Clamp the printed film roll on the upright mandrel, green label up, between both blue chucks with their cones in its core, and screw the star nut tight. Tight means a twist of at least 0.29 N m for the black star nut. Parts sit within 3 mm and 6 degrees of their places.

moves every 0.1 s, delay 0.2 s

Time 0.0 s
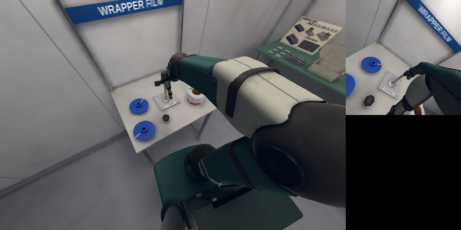C556 R491608368499600500465500594096t515488623i521606624m504606625e535529263

hold
B496500500
B485500500
B470500500
B457500500
B447500500
B442500500
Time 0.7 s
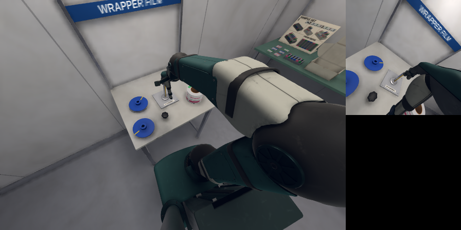C556 R491608368499600500465500594096t515488623i521606624m504606625e535529263

B442500501
B446500501
B454500500
B466500500
B481500500
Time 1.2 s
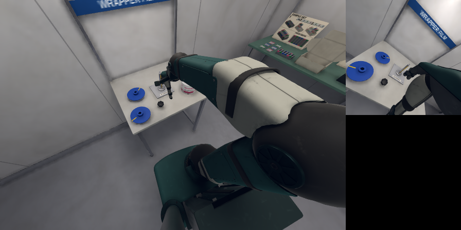C556 R491608368499600500465500594096t515488623i521606624m504606625e534529266

hold
hold
hold
hold
hold
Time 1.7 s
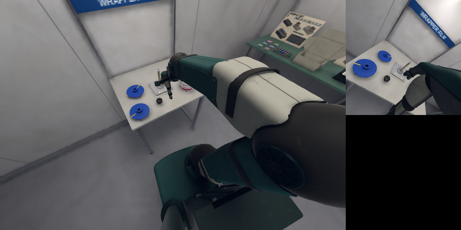C556 R491608368499600500465500594096t515488623i521606624m504606625e535529263

hold
R495506502502499501500t500504501i500496501m500495500
R488514504504497502500t500511501i500488501m500488500
R480524507506495503500i500486501m500488500
R473533510509494504500t500513500i500488500m500488500
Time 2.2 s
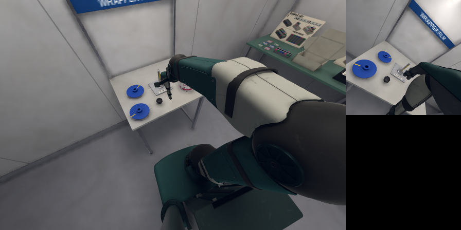C556 R489610369498600502464498593096t515490624i521603625m504604625e535529264

R468540511511493505500t500512500i500489500m500488500
R465544510512493506500t500513500i500489500m500488500
R464547507513493507500t500513500i500489500m500488500
R466550502514493508500t500512500i500489500m500488500
R469552497514493508500t500510500i500488500m500488500
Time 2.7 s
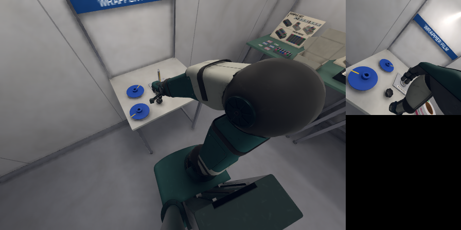C556 R474629375490598519455478587059t515510624i521583626m504584625e529528279

R471553493514493509500t500509500i500487500m500488500
R474554488514493510500t500509500i500494500m500489500
R477554484514493510500t500509500i500494500m500495500
R481551481513493509500t500502499i500495499
R485546481511494508500t501514496i500486497m500494498
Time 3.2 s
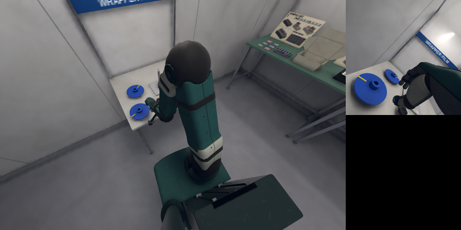C556 R458657373472587540450451571027t515525624i521567626m504566626e507537311

R490535484508496507500t500504499i500496499m500498499
R493524489505497505500t501515496i499492497m500495498
R496512494503498503500t500497502i500504501m500501501
Rt499495502i500506502m500502501
R500500499
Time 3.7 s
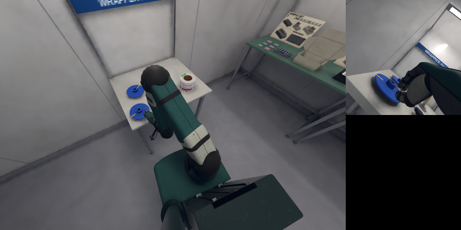C556 R452675366459576550451435558007t516537622i521556623m504561624e484565333

hold
R500502501
R497509505502500502500t500499500
R495517509504500504500
R492526515506501505500
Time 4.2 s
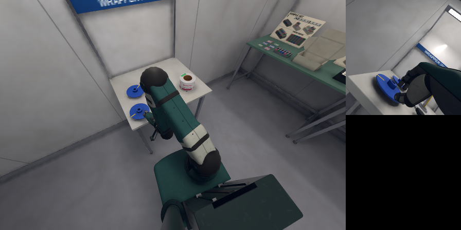C556 R451676366458575551452434557019t515530624i521563626m504564625e483567334

R489530518507501506500
R488521518505500504500
R487509517503500502500
R488502514
R490501512
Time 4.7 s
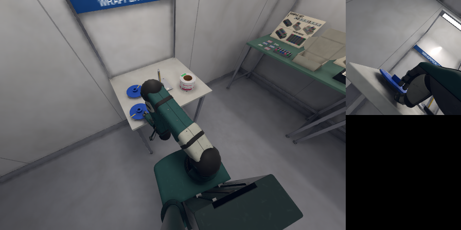C556 R445687376452566558458424551019t515530624i521564626m504564625e477587342

R494500508
hold
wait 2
Ri500494500m500495500
hold
Ri500493499m500495500
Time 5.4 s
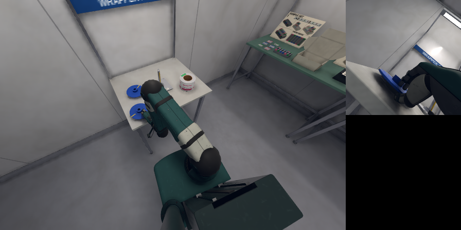C556 R442688379452565558458424551019t515530624i521564626m504564625e477586342

Ri500498499m500495500
R499495501498500499500t501507498i500494498m500498499
R496487504496500497500t502524492i499485494m500493496
R491474509492500493500t505538483i499477489m501489493
R486461514488499490500t505538481i498476488m501488494
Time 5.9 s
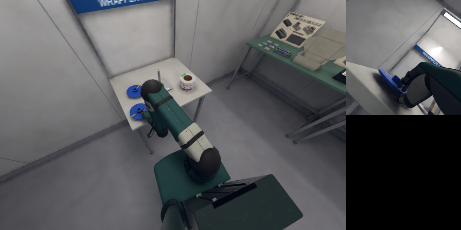C556 R442687379452566558458425551015t515529624i521558625m504559626e478585342

R481456519483499486500t504531484i499475487
R476455526480500483500t504531484i499475487m500490496
R476455527477500481500m500489495
R484457518474500479500t504531483m500490495
R493458508472500477500
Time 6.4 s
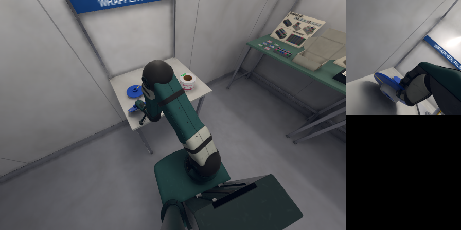C556 R434669388468586539445450566001t516538622i521554624m505555623e489555328

R502462498471500475500
R508465492470500474500
R510472489467501473500t505528485m500487493
R511478489465503472500
R513484494470516479500
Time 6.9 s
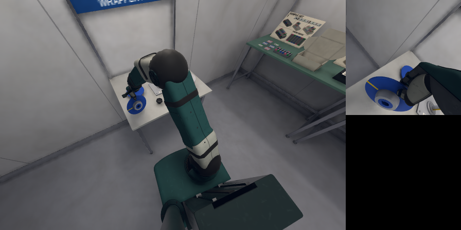C556 R432649389509599489437514576000t515540621i522554625m505556624e496545319

R513487502480534487500
R514490507490546492500
R513492509496551496500
R512493509500552497500
R512493509501552498500
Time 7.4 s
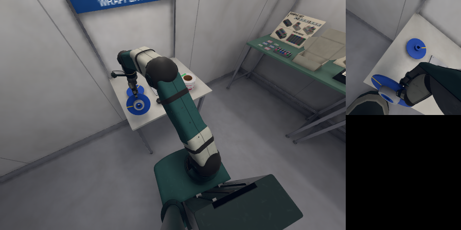C556 R439640386516578440482563576001t515538622i522553625m505555624e491555329

R511492508501552498500
R511492507501552498500
R510492506501551498500
R509491505501551497500
R508491505501551497500
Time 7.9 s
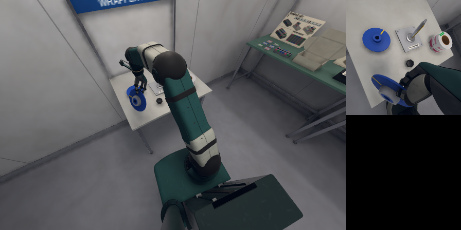C556 R443636391462579452555561557001t515538622i522553625m505555624e497550327

R508490505501552498500
R507491505501552498500
R505490505501552498500
R506489509503550500500
R509488515506547503500
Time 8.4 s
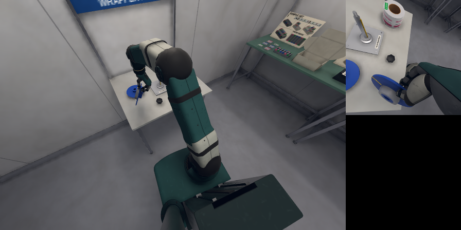C556 R446632396443582504581557487001t516538622i522553625m505555624e499546323

R517486527512537510500
R525484540521523515500
R529482547526514517500
R529483549528510516500
R529491550530508515500
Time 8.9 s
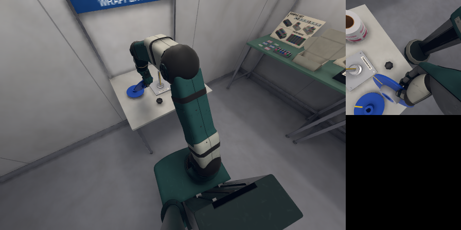C556 R453626410455569557545573449001t516538622i522553625m505554624e505542320

R529500552532508514500t504531483m500490494
R528511549530507513500
R525520544527506511500
R520522533521505508500
R514517522515503505500
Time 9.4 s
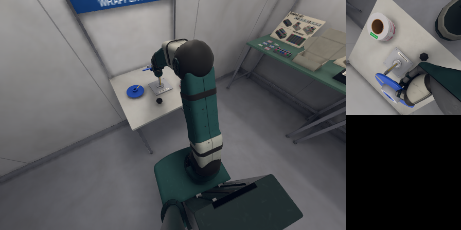C556 R467622439455517588516598490001t516537623i522553624m504554623e511542323

R508509511509501503500
R504503503505500501500
R502499500
hold
hold
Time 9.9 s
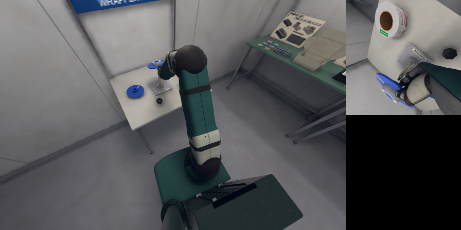C556 R474630450460493591508599512001t516537623i521553624m503554623e511549332

R500499500502500501500
R500501501503500501500
R499508504505500502500t503532483m501491496
R499515506507500502500
R499519505507500502500
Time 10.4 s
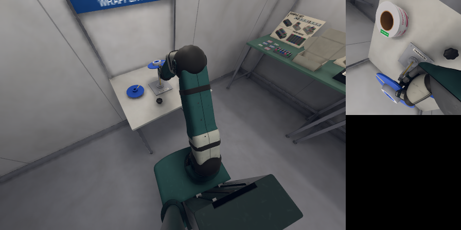C556 R474630450460491591508599513001t516537623i521553624m503554623e511549333

R500519503505500502500
R501518501
R501516499502500501500
R501515499
R501513498
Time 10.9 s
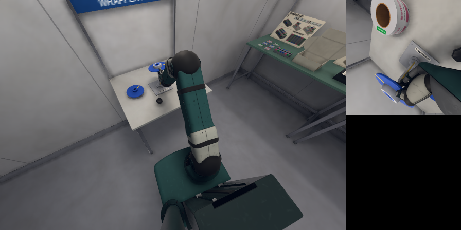C556 R474640452461483590506598520002t516537623i521553624m504554623e509557340

R498511497
R494508497500499500500
R488505497499498500500
R482503499499497499500
R479502502499497499500
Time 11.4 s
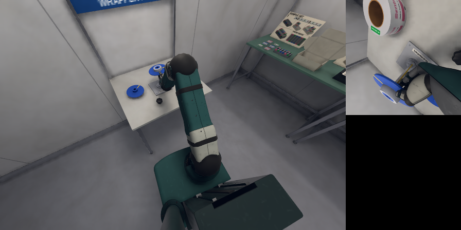C556 R472646452460483590505598521001t515537623i521552624m504554624e506561343

R477502505499497500500
R477501509499497500500
R479500512499497499500t505534482i498480489
R480500514
R483500515500498500500
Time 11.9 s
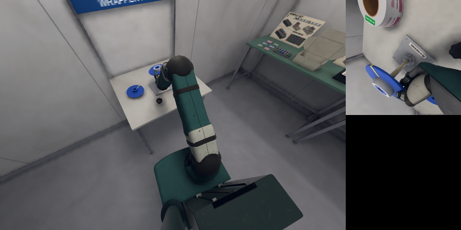C556 R464647453456485589505598519001t514536623i521551623m504553623e504562344

R487500514
R491499510500499499500i499479489m501495497
R495499505
hold
Ri499477487m500496498
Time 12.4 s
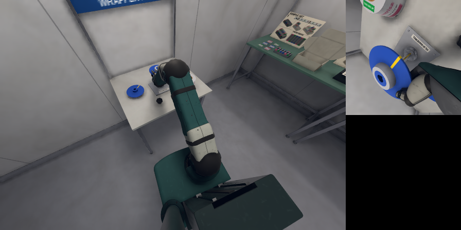C556 R457648458454488588506598517000t515536623i520552624m504550622e501567346

R498498502
R498499501500500500500t504530485i499479489m500498499
R499503500498500499500t503524489i499483492m501500500
R501509499495500497500t502520492i499486494m500501501
R502515498493500496500t501517493i499488495m500502501
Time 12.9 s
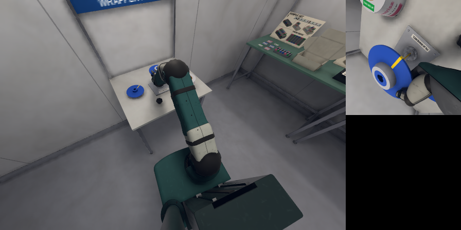C556 R457648458454488588505599516000t515537623i520553624m504551622e501567346

R502520498490500495500t501515494i499489495
R501527499486500494500t502513496i501490496
R501531500483500493500t502511497
R501534500481500492500t501510497
R501532501482500492500t501509497
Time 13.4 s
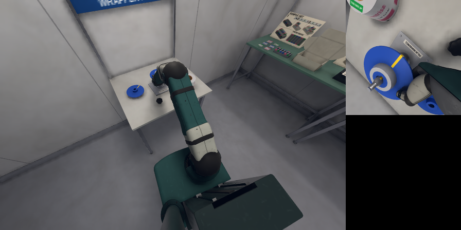C556 R457660457454509588514599497002t514538622i521554625m504554624e501570347

R501531501483500493500t501508497
R501528501486500494500
R501522500491500496500i499491496
R502517500t501512496
R502511500i500495499
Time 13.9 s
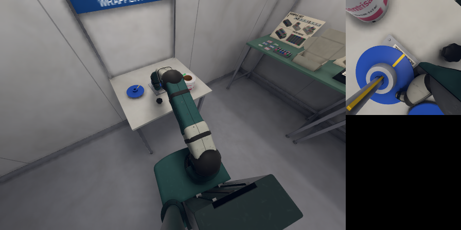C556 R457677458457539581525592469004t515534623i521551624m504554624e498582353

Ri500496499
hold
R501502501
hold
hold
R501502501497499498500t500509498i500497499
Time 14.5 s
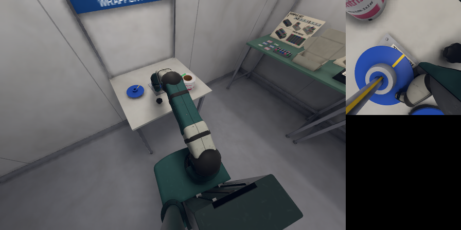C556 R457680457457540581525591468004t515533623i520552624m504553623e498585354

R501502500t500502500i500499500
Rt500499500i500502500m500502500
Rt499498499i500503500m500503500
Rm500503500
hold
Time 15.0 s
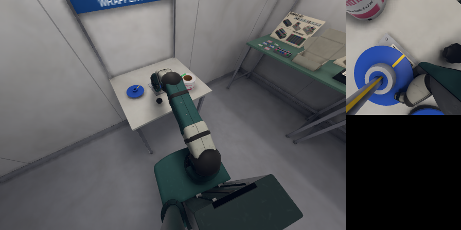C556 R457681457457542580526591467008t516531624i520554624m504554623e498586354

R500499500t500494500i500509500m500509500
R493499496499498500500t500482501i500524500m500518501
R485497491500497499500t500476501i500533500m500523502
R480489487500493498500t500482501i500533498m500521502
R480478487501489496500i500513500m500515501
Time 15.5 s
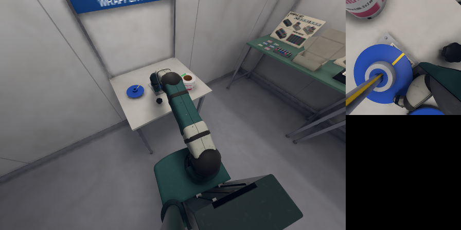C556 R455681456456542579527590467034t515520624i521571625m504568624e497586354

R492464490504484493500i501500501m500509500
R507454494508479490500
R526465494512475487500
R540482492515474485500
R547492492516474483500
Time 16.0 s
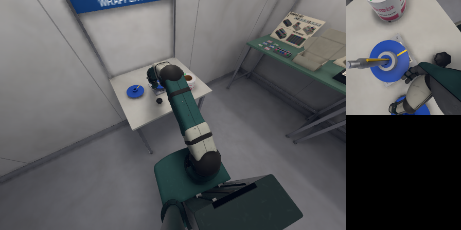C556 R454663450438542566549587490066t515506624i521588625m504587625e500570347

R549493492517475481500
R549493491517476480500
R547493491516477478500
R546493491515478477500
R546493491515479475500
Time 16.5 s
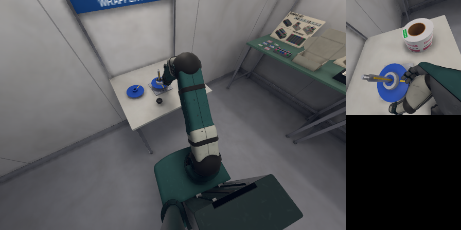C556 R479659444428550548569560542066t515506625i521588626m504588625e512558342

R545493491514480474500
R544493490513481473500
R543492490513482472500
R542493490512483471500
R541494490511484470500
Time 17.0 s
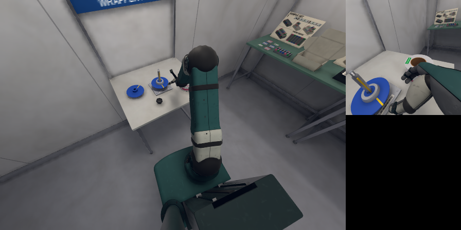C556 R501656439440570539565515574066t515506625i521588626m504588625e521552338

R541494490510485469500
R540494489509486469500
R539494489509488469500
R536496490507489470500
R532497491506491472500
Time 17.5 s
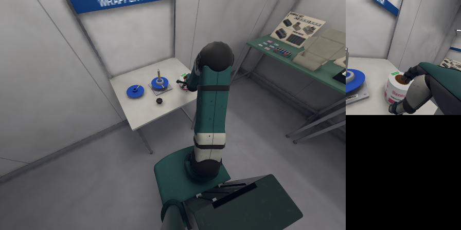C556 R524653433474587542536468588066t515506625i521588626m504588625e529547334

R524497494504494479500
R517498496502496486500
R509500498501498492500
hold
hold
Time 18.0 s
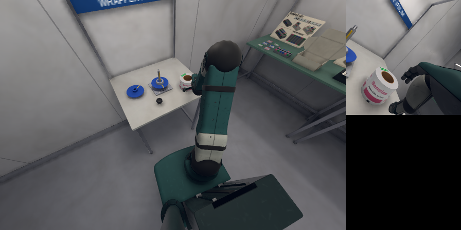C556 R538652430504588548509452587066t515506625i521588626m504588625e533545331

hold
B504500500
B516500500
B532500500
R499502503 B543500500
B545500501
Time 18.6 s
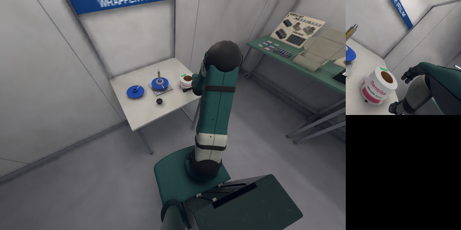C556 R538651430504587549508451587066t515506625i521588626m504588625e533546333

B537500501
B523500500
hold
hold
hold
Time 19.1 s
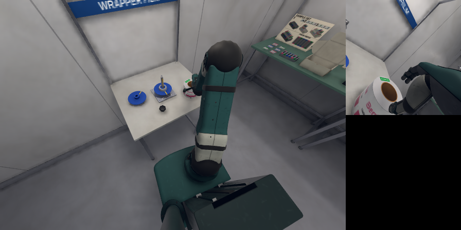C556 R539652429505588548508452587066t515506625i521588626m504588625e534546330

hold
hold
hold
hold
hold
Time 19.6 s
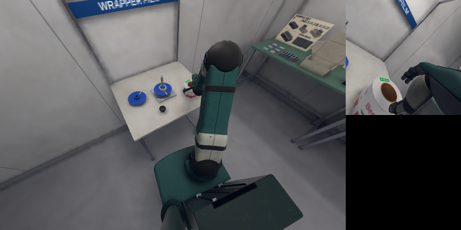C556 R539652430504588548508452587066t515506625i521588626m504588625e534546331

R500508501t500505500i500496500m500495500
R500517502i500495500
R501527504m500495500
R501534505t500504500i500495500m500495500
R501535504t500504500i500495500m500495500
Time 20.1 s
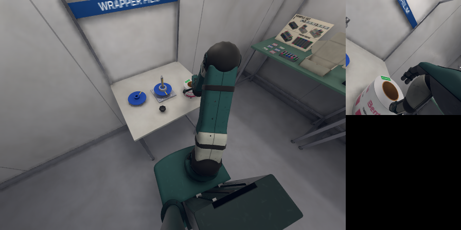C556 R539655430504587548508452587060t515510625i521585626m504584625e534548334

R500533502t500504500i500495500m500495500
R500527501t500504500i500495500m500495500
R500521500t500504500i500495500m500495500
R500511500t500504500i500495500m500495500
Rt500504500i500498500m500495500
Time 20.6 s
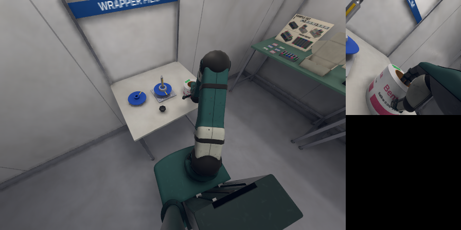C556 R539672432504588548508452587048t515515625i521578626m504577625e535560346

R500501499t500504500i500499500m500495500
Rt500505500m500500499
Rt500501500
Rt501514497i499489498m500493498
Rt503529491i499478495m500486496
Rt504540484i499471491m500481494
R500500499
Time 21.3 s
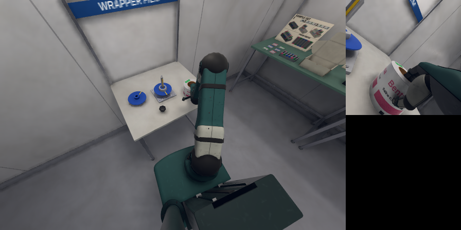C556 R539675432504588548508452587038t515522624i521574625m504574625e535562347

R500498499t504539484m500482494
R500490498
R498479496502500500500
R492462496504499500500t504541483
R484447496505497499500i500478493m501485494
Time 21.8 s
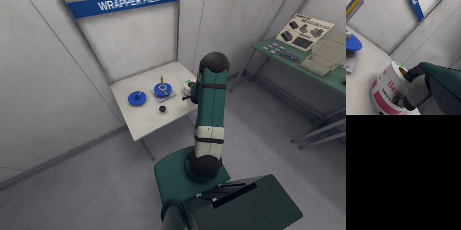C556 R538673430504589546508454588035t515521624i521570625m504570625e535559344

R473438496504495499500
R464440498503493500500
R459443500504492500500
R457446499503492500500
R458445499503492500500
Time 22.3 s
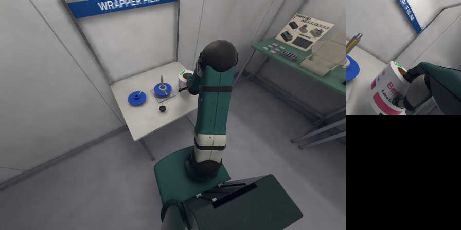C556 R526649430500588547500453588035t514520624i522569625m505571626e530545331

R457445499503492501500
R453449500503491501500
R450457500503491501500
R447473499503490501500t507543482i498479493
R448487499504490501500
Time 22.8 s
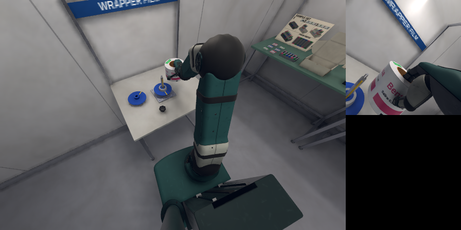C556 R500622430492588546485453587034t513520624i522569625m505571626e523535312

R458497499503493501500
R471500499503495501500
R486499497
hold
hold
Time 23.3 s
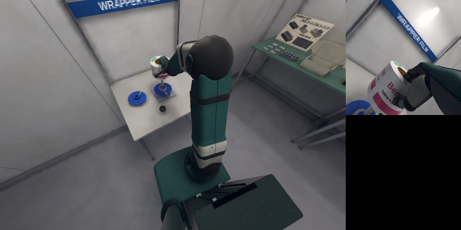C556 R481621430487588545475453585034t514521624i521569625m505571626e519536314

R501495499504500502500
hold
R500495498504500501500
R501495498504500501500
R501494498t508543483
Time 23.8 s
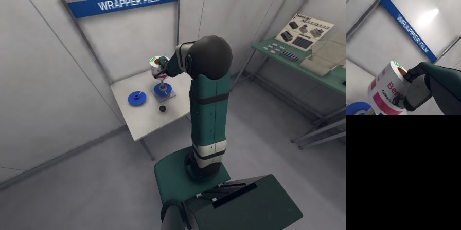C556 R481621431486587547476451584034t514521624i521569625m505571626e518536315

R500496498
R501505498
R501516499
R501530499
R501541499
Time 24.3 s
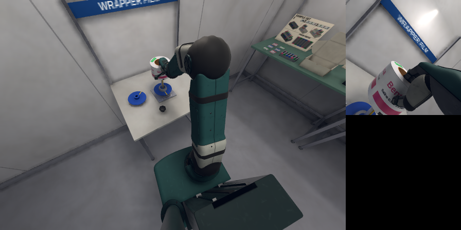C556 R481623431486587548476450583034t516520624i521569625m505570626e518537316

R501547498
R501545499
R501538498
R501529498
R500519498
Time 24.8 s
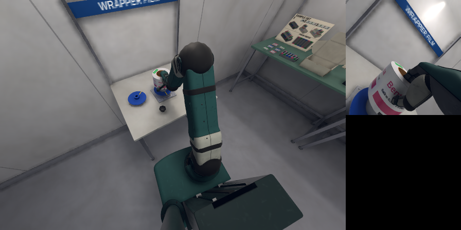C556 R481651431486587547476451584034t517520625i521569625m505570626e514548332

R500513498t504543482
R501510498
R501509498
R501504498
hold
